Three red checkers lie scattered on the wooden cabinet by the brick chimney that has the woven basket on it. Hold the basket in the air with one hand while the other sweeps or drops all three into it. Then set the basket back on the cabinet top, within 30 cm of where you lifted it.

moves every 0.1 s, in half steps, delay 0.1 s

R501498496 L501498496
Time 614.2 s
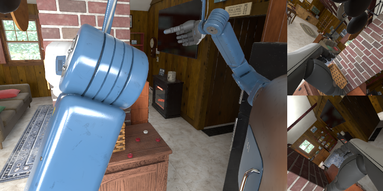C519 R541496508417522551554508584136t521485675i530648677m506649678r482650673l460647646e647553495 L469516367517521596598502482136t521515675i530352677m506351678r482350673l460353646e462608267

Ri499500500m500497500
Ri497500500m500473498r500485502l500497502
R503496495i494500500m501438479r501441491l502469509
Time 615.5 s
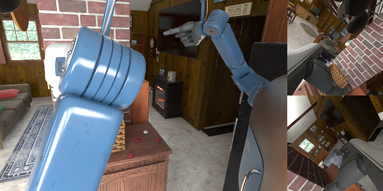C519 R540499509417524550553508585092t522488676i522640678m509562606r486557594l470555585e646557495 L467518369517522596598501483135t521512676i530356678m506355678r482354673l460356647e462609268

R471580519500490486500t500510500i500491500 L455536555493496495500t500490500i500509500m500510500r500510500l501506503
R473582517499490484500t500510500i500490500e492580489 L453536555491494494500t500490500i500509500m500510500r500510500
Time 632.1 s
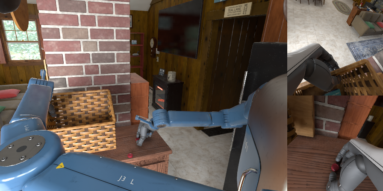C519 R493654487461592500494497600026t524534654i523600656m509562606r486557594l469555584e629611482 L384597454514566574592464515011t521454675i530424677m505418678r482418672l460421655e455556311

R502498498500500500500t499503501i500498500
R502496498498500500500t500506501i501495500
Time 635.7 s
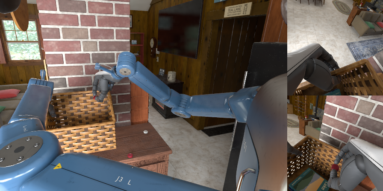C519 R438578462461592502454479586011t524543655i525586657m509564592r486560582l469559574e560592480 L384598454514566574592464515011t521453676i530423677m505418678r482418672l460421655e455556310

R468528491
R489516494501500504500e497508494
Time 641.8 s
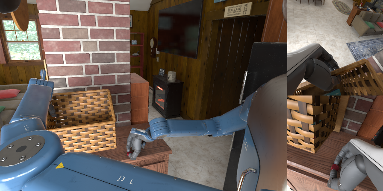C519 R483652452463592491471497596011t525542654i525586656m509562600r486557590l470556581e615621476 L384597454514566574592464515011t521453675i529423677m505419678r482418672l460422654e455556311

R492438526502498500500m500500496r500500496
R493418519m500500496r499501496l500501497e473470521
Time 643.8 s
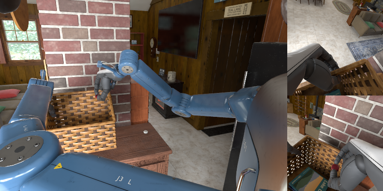C519 R440576462462592501454480586011t524543655i525586657m509564592r486559582l469559574e560591481 L384598454514566574592464515011t520454676i529424677m506419677r482418672l460422655e455556311

R455538490
R476524492e492512491
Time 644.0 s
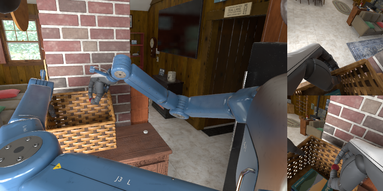C519 R434581461461592502453478586011t524543655i525586657m509564592r486559582l469559574e557593478 L384598454514566574592464515011t520453676i529424677m506419677r482418672l460422655e455556310

R493512493501500504500
hold
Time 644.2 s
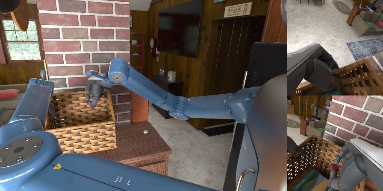C519 R431583461461592503454478586011t524543655i525586657m509564592r486559582l469559574e556594477 L384598454514566574592464515011t520453676i529423677m506419677r482418672l460422655e455556310

hold
Rt501504498r499501499
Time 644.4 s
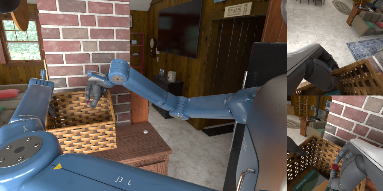C519 R432583461460592503454477586011t524543655i525586657m509564592r486559582l469559574e556594478 L384597454514566574592464515011t520453676i529424677m506419677r482418672l460422655e455556310

hold
R501498494
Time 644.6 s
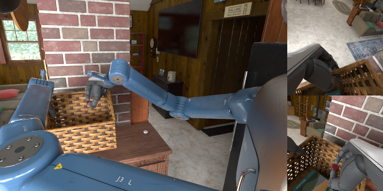C519 R431583461460592503454477586011t524543655i525586657m509564592r486560582l469559574e556594478 L384597454514566574592464515011t520454676i529424677m506419677r482418672l460422655e455556310

hold
hold
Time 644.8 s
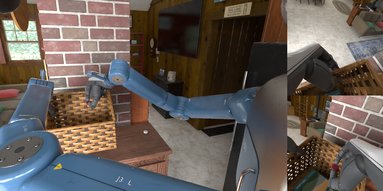C519 R431583460460591503454477586011t525542654i525586657m509564592r485560581l469559574e556594478 L384597454514566574592464515011t520454676i529424677m506419677r482418672l460422655e455556310

R503496495
hold
Rt501503499i500497499
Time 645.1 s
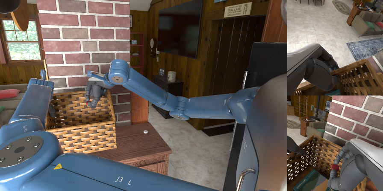C519 R431583460460591503454477586011t525542654i525586657m509564592r485560581l469559574e556594478 L384597454514566574592464515011t520454676i529424677m506419677r482418672l460422655e455556310

R501494496t500501500i500499500
R501490496t500499500i500501500
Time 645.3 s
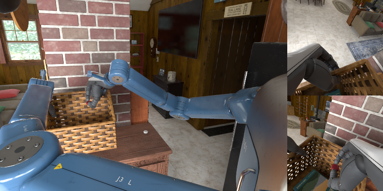C519 R431583460460591503454477586011t525542655i525586657m509564592r485560581l469559574e556594478 L384597454514566574592464515011t520454676i529424677m506419677r482418672l460422655e455556310

R503480495
R507468495500502500500t500499500
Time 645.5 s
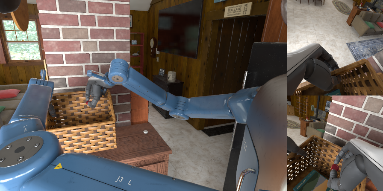C519 R431583460460592503454477586013t525541655i525587657m509564592r485560581l469559574e556594477 L384597454514566574592464515011t520453676i529424677m506419677r482418672l460422655e455556310

R513452496500504500500t500499500i500501500
R520440498500506500500t500497500i500503500 L505492493i500510496m501515492r501508496l502504499
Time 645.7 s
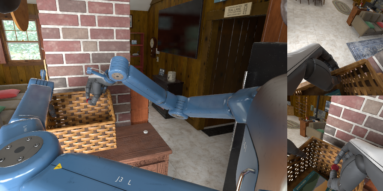C519 R432579460460591503455477586014t525541655i525588657m509564592r485560581l469559574e555593477 L384597454514566574592464515011t520454676i529424677m506419677r482418672l460422655e455556310

R533434504500506500500t499494500i499508500m500499504r500499502l500499502 L510494498
R546436506500506500500t499492500i499511500m500499508r500498506l500500504 L519496505
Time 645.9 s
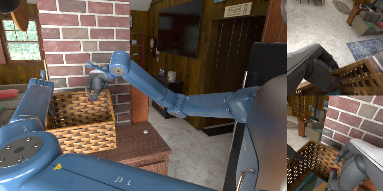C519 R434573461459591504457477587016t525539655i525590657m509564592r485560582l469559574e553590478 L384598454514566574592464515011t521453676i529423677m506419677r482418671l461422655e455556310

R559442510502508500500t499493500i499509499m500499510l501498507e507468515 L531500515501496494500
R565448513502508498500t499497500m499499508l500499505 L536506520
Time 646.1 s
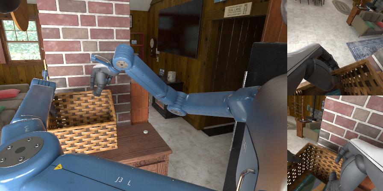C519 R439567462459591505459477588025t524534655i524598657m509562598r485558586l469558577e553588479 L386598455514566574592464515011t521453676i530424677m507419677r483418671l461422655e455556311

R568458514500508498500t499500500r500500503l500500502 L539514524501494494500
R566464515500508498500t500501500m500500502r500500503l501500502 L538522522501494494500
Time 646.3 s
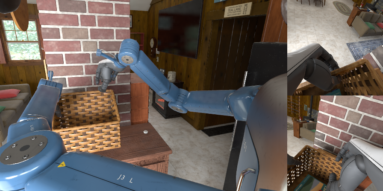C519 R446562464460591507462476589028t523532655i524600656m509562604r485558588l469557580e556584481 L389600458512566574592465516011t521453675i530423677m507419677r483418671l461422655e456557312

R559472514500506498500m500500501r500500503l501500502 L531526517
R551478511500504498500m500500501r500500503e528480519 L524528510503498493500r501507497
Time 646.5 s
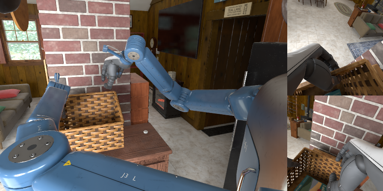C519 R453558466460591508464477590027t523532655i524600656m509562604r485558590l469557581e558583483 L393603462510566574592466518011t521453675i530423677m507419677r483418671l461422655e457558314

R538484507500504498500r500500503l500499502e530474523 L517530503503498493500
R529486505e526480518 L512526500
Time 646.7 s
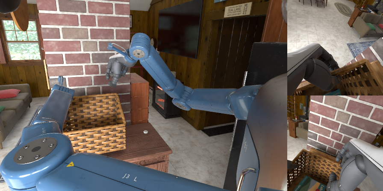C519 R457557467460591508465477591027t523533655i524600656m509562605r485558591l469557582e561582485 L395606463509566574592466519011t521453676i530423677m507419677r483418671l461422655e458560315

Rr500499502l501499501e512490508 L508520497
R508496497l501499501 L505516495
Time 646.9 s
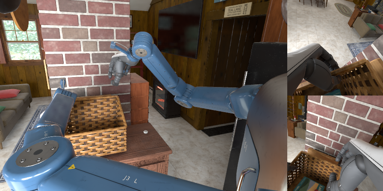C519 R460556469460591508466477591027t523533655i524600656m509562605r486558593l469556584e564579487 L396610464509566575592467519011t521453676i530423677m507419677r483418671l461422655e458562316

L505514493
L503506493
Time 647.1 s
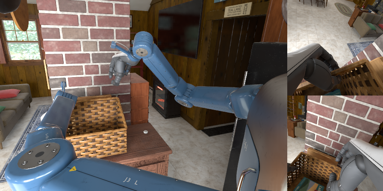C519 R460556469460591508466477591027t523533655i524600656m509562605r486557594l470555585e565578488 L396613464509566575592466519011t521453676i530423677m507419677r483418671l461422655e458563316

L503500493
hold
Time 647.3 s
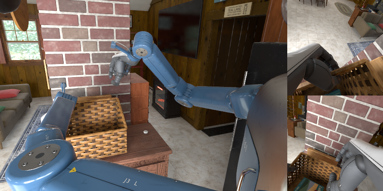C519 R460556469461592508466477591027t523533655i524600656m509562605r486557594l470555585e565578488 L396613464509566574592466519011t521453676i530423677m507419677r483418671l461422655e458564316

hold
L503498495
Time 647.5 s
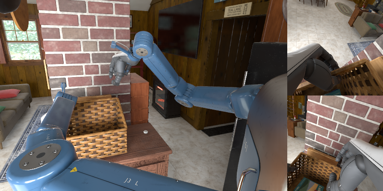C519 R460556469461592508466477591027t523533655i524600656m509562605r486557594l470555585e565578488 L396613464509566574592466519011t521453676i530423677m507419677r483418671l461422655e458564316

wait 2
R501496496
R499494496
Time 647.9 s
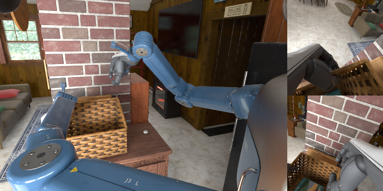C519 R460556469461592508466477591027t523533655i524600656m509562605r486557594l470555585e565578488 L396613464509566574592466519011t521454676i530424677m507419677r483418671l461422655e459564316

hold
R501496496
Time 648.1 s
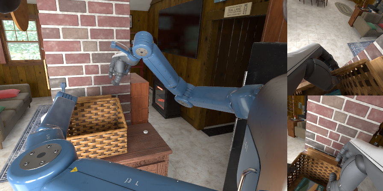C519 R460556469461592508466477591027t523533655i524600656m509562605r486557594l470555585e565578488 L396613464509566574592466519011t521454676i530424677m507419677r483418671l461422655e459564316

hold
Lt505475492m500514493r500506497l501505498
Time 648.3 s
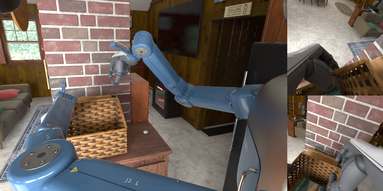C519 R460556469461592508466477591027t523533655i524600656m509562605r486557594l470555585e565578488 L396613464509566574592466519011t521454676i530424677m507419677r483418671l461422655e459564316

L503500495500500502500t503487497i499505499m500507497r500503499l501502499
L503498495t500499500i500500501m500501500r501500500l500499500
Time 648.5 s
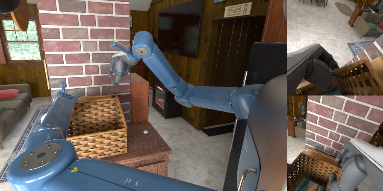C519 R460556469461592508466477591027t523533655i524600656m509562605r486557594l470555585e565578488 L396613464509566574592466519011t521454676i530424677m507419677r483418671l461422655e459564316

Lt500501500i500499500m500499500r500499500
L501496496m500499500r500499500
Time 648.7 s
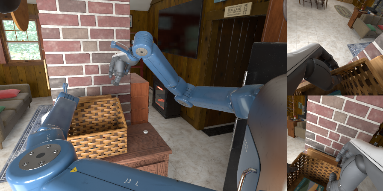C519 R460556469461592508466477591027t523533655i524600656m509562605r486557594l470555585e565578488 L396613464507567574593469519012t522454676i530423678m507419677r483418671l462422654e458564316

L501492496t500500499i500499499m500499499r500498500l500499500
L503486493t500501500m500498500l500498500e504492513
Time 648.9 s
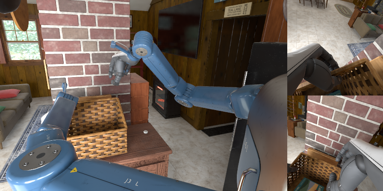C519 R460556469461592508466477591027t523533655i524600656m509562605r486557594l470555585e565578488 L396613464508567574593468519014t522456676i530422677m507418677r483417671l461421655e458564316

L505476491t500504500i500495500m500495500r500495500l500494500
L506466489t500509501i500487501m500489501r500490501l500490500
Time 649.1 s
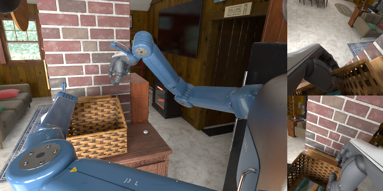C519 R460556469461592508466477591027t523533655i524600656m509562605r486557594l470555585e565578488 L396613464508567574592467519016t521456676i530421677m507418677r483416671l461420655e458563316

L507462484t500511501i500483501m499487501r499487501l499483500
L507454484t500511501i500484501m499487501r499487501l500486501
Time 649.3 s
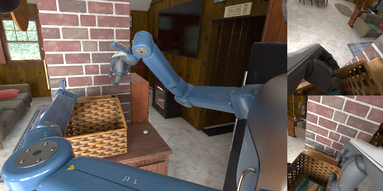C519 R460556469461592508466477591027t523533655i524600656m509562605r486557594l470555585e565578488 L397610463508566574592467519025t521460676i530416677m507412677r483411672l462415655e457562315

L507444482t500510500i500487500m499489500r500489500l500485500
L509434480t500505500r500493500l500489500e495468495
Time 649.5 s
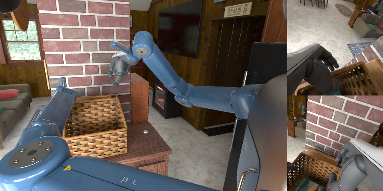C519 R460556468461592508466477591027t523533655i524600656m509562605r486557594l470555585e565578488 L397605462508566574592467519043t521468677i530404678m506403678r482402672l461403655e456560313

L511428472e491464485
L517422460t500499500e487464474
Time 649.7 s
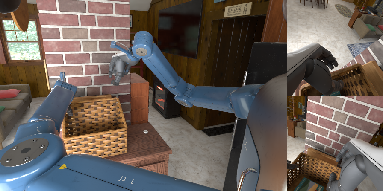C519 R460556469461592508466477591027t523533655i524600656m509562605r486557594l470555585e565578488 L398599460508566574592467519055t521473677i530397678m506397678r482396672l461395655e455557311

L520424452
L521430446
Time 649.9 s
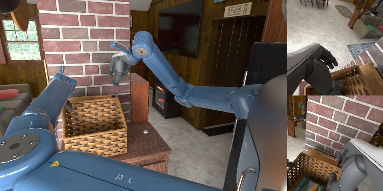C519 R460556469461592508466477591027t523533655i524600656m509562605r486557594l470555585e565578488 L399591456508566574592467520055t521473677i530396678m506396678r482395672l461392655e453552307

L520444450t500499500
L516458463
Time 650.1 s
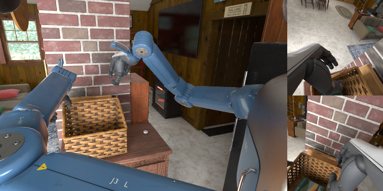C519 R460556469461592508466477591027t523533655i524600656m509562605r486557594l470555585e565578488 L401584451507566574593468520055t521472677i530396678m506396678r482395672l461392655e451549301

L511476480
L506490491500502498500
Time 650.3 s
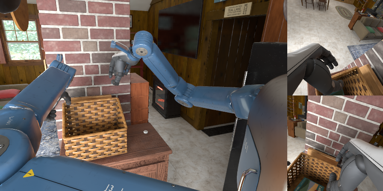C519 R460555468461592508466477591027t523533655i524600656m509562605r486557594l470555585e565578488 L403579447507566575593468520054t521471677i530396678m506396678r482395672l461392655e450547297

hold
hold
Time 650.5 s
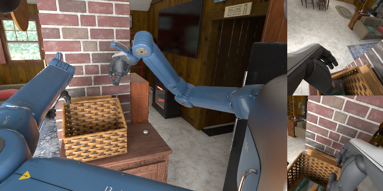C519 R460556468461592508466477591027t523533655i524600656m509562605r486557594l470555585e565578488 L403578446508566574592467519054t521471677i530396678m506396678r482395672l461392655e450547296

L501498496
hold
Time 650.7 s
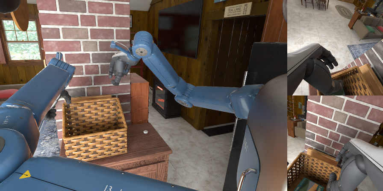C519 R460556469461592508466477591027t523533655i524600656m509562605r486557594l470555585e565578488 L403578446508566574592467519054t521471677i530396678m506396678r482395672l461392655e450547296

hold
hold
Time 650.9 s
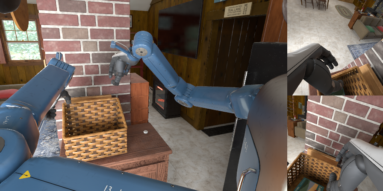C519 R460556469461592508466477591027t523533655i524600656m509562605r486557594l470555585e565578488 L403578446509566574592467519054t521471677i530396678m506396678r482395672l461392655e450547296

hold
hold
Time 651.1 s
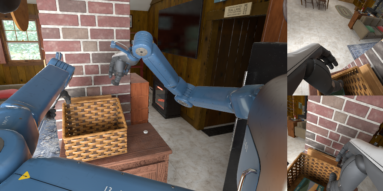C519 R460555468461592508466477591027t523533655i524600656m509562605r486557594l470555585e565578488 L403578446509566574592467519054t521471677i530396678m506396678r482395672l461392655e450547296

hold
hold
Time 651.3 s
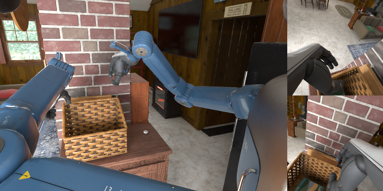C519 R460556469461592508466477591027t523533655i524600656m509562605r486557594l470555585e565578488 L403578446509566574592467519054t521471677i530396678m506396678r482395672l461392655e450547296

hold
hold
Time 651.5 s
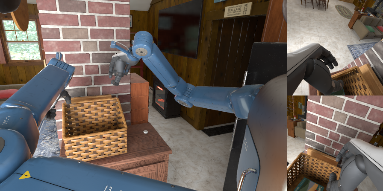C519 R460556469461592508466477591027t523533655i524600656m509562605r486557594l470555585e565578488 L403578446509566574592467519054t521471677i530396678m506396678r482395672l461392655e450547296

hold
hold
